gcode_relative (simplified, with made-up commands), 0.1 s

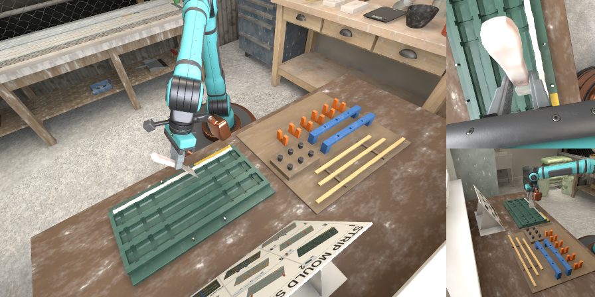R 402 -610 157, -12 -34 -93, -93 35 -1, 25. Base. Camera 822 -851 695, -45 50 -74, 80 59 -9

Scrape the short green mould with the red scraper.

G91 G1 X-11.1 Y-20.9 Z-0.4 A-0.3 B0.0 C0.0 S0.3
